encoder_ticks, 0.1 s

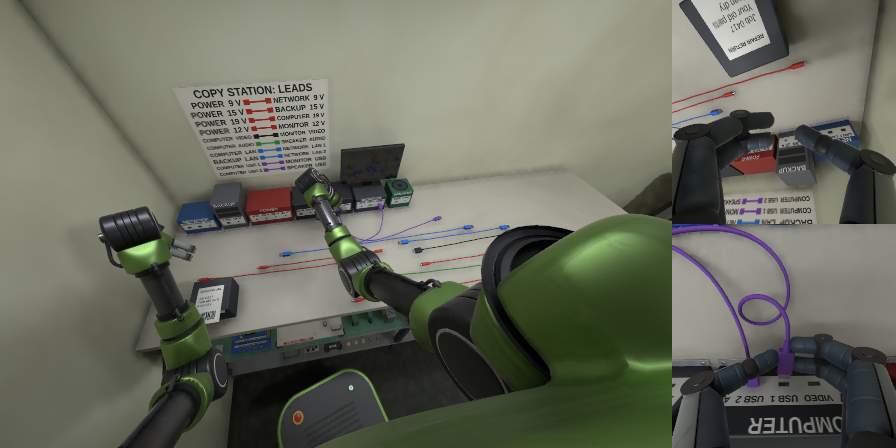R joints -3 36 70 -42 -108 -89, 675 -261 895, 6 -1 -100, 17 99 0, 9, tips 0 -13 128, 12 14 130, -12 14 131. L joints 0 24 118 -22 -102 -135, 610 232 1046, 23 -19 -96, 63 78 0, 20, tips 0 19 129, 12 -18 130, -12 -18 130. Torso joints 600. Base. Head -24 50. Camera 106 -31 1601, 58 -26 -77, -41 -91 0
2013,2457,2849,1572,823,1039,9,0,-13,128,12,14,130,-12,14,131,2044,2325,3385,1802,882,516,20,0,19,129,12,-18,130,-12,-18,130,600,0,0,2048,1774,2618

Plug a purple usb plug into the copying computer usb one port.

2020,2493,2757,1582,848,1059,0,0,-5,124,12,7,127,-12,6,127,2045,2324,3388,1802,880,516,20,0,19,129,12,-18,131,-12,-18,130,600,0,0,2048,1774,2618
